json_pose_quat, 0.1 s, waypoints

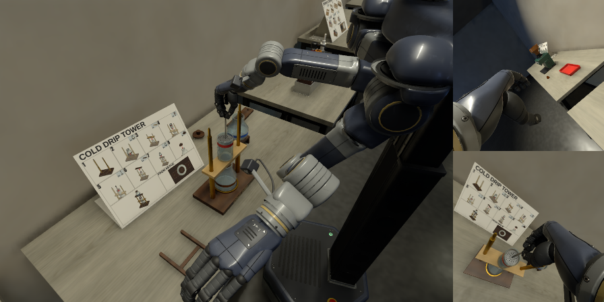R 470 50 339, 7 2 -100, 92 -38 5, 5, tips 16 37 124, 21 57 126, 3 57 125, -12 73 122, -28 75 109. L 352 556 349, 29 38 -88, -50 -72 -48, 74, tips 15 -2 124, 21 -91 126, 4 -92 125, -12 -92 122, -28 -93 107. Base. Camera 279 718 794, 20 -72 -66, -96 -27 0
{"right": {"position": [0.470, 0.050, 0.339], "rotation": [0.009, 0.830, 0.557, 0.035], "gripper": 0.005, "thumb": [0.016, 0.037, 0.124], "index": [0.021, 0.057, 0.126], "middle": [0.003, 0.057, 0.125], "ring": [-0.012, 0.073, 0.122], "little": [-0.028, 0.075, 0.109]}, "left": {"position": [0.352, 0.556, 0.349], "rotation": [0.234, -0.923, 0.295, -0.085], "gripper": 0.074, "thumb": [0.015, -0.002, 0.124], "index": [0.021, -0.091, 0.126], "middle": [0.004, -0.092, 0.125], "ring": [-0.012, -0.092, 0.122], "little": [-0.028, -0.093, 0.107]}, "base": [0.000, 0.000, 0.000]}

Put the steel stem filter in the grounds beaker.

{"right": {"position": [0.470, 0.050, 0.329], "rotation": [0.009, 0.830, 0.557, 0.028], "gripper": 0.000, "thumb": [0.015, 0.044, 0.121], "index": [0.021, 0.054, 0.125], "middle": [0.004, 0.052, 0.122], "ring": [-0.013, 0.074, 0.122]}, "left": {"index": [0.021, -0.092, 0.125], "little": [-0.028, -0.094, 0.107]}, "base": [0.001, 0.000, 0.001]}
